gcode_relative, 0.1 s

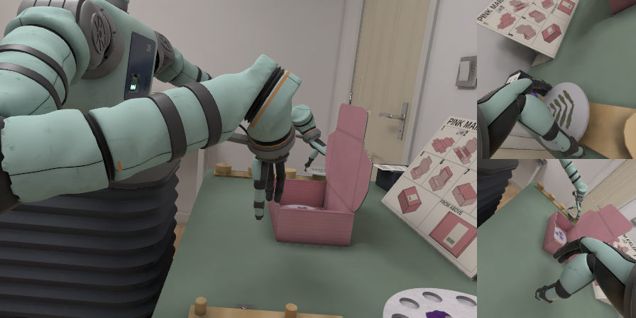R 374 -266 934, 3 7 -100, 34 94 7, 59, tips 12 3 105, 18 75 106, 4 76 106. L 609 381 834, 3 -2 -100, -80 60 -3, 81, tips 13 14 101, 18 -94 101, 3 -90 105. Base. Camera 324 -799 1117, 0 98 -21, 100 1 8

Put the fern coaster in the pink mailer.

T1 G91 G1 X0.0 Y0.0 Z0.0 A0.0 B0.0 C0.0 S59.4
T2 G91 G1 X0.2 Y0.1 Z2.7 A0.0 B0.0 C0.0 S79.1
